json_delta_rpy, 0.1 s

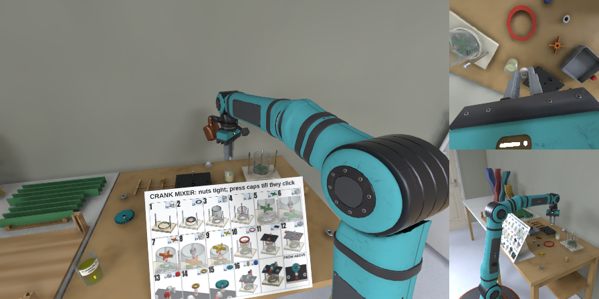R 672 288 974, -1 1 -100, -87 49 1, 18. Base. Camera -66 252 1393, 88 6 -47, 7 -100 -1

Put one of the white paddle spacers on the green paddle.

{"arm": {"position": {"x": 13.4, "y": -17.8, "z": 3.5}, "grip": 0.10}}
